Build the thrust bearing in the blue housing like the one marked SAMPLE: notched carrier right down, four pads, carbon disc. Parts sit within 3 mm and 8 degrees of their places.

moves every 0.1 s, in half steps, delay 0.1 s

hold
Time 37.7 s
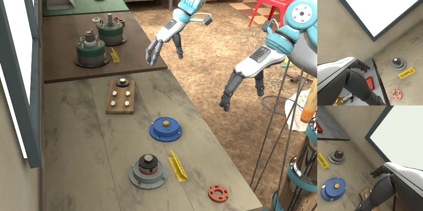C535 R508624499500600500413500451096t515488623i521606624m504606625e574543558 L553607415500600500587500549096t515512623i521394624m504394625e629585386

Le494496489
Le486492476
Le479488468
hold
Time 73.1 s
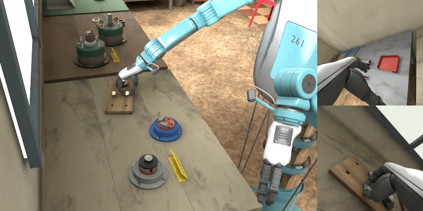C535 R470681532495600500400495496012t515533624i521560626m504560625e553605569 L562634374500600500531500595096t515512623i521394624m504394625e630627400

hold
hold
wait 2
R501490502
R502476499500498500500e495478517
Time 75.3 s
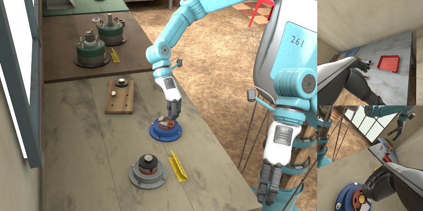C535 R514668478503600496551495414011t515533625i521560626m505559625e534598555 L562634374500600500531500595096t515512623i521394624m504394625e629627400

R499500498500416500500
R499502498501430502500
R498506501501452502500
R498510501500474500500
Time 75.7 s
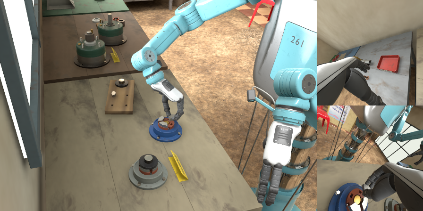C535 R514668477505600497586494450011t515533625i521560626m505559625e529601542 L562634374500600500531500595096t515512623i521394624m504394625e629627400

R500512503502490499500
R500510500
R500506500501500502500
hold
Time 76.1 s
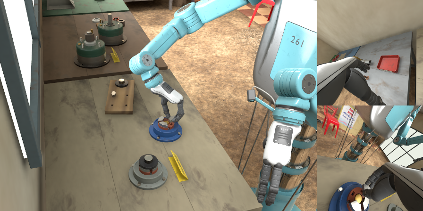C535 R514670477505600498589494454011t515533625i521560626m505559625e529602540 L562634374500600500531500595096t515512623i521394624m504394625e629627400

hold
R500506500
R500514500500502500500
R502516499
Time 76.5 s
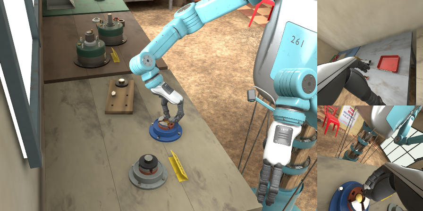C535 R514671478505600498588495453011t515533625i521560626m505559625e529603539 L562634374500600500531500595096t515512623i521394624m504394625e629627400

R500512500
R500510500e498498497
R500510500
R499508498
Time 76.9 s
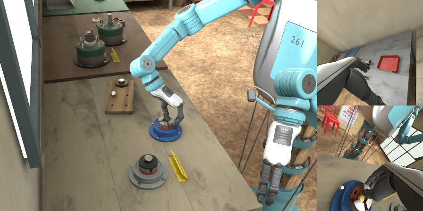C535 R515674478505600498588495453011t515533625i521560626m505559625e529603539 L562634374500600500531500595096t515512623i521394624m504394625e629627400

hold
R500502500
hold
hold
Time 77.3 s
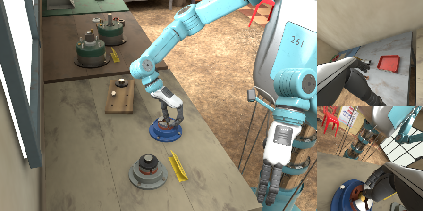C535 R514674478505600498588495453011t515533625i521560626m505559625e529603538 L562634374500600500531500595096t515512623i521394624m504394625e629627400

R500502500t501503499i500498499m500499499
Rt501500500i500499500m500499500
Rt500499500i500501500m500501500
R500498500t500498500i500502500m500502500
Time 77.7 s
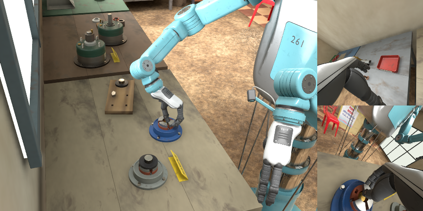C535 R515675477505600498588495453013t515532625i521560626m505560626e529603538 L562634374500600500531500595096t515512623i521394624m504394625e629627400

R500492500t500498500i500502500m500503500
R500484500t500497500i500503500m500503500
R500476500500502500500i500504500m500503500
R500472500500506500500i500502500
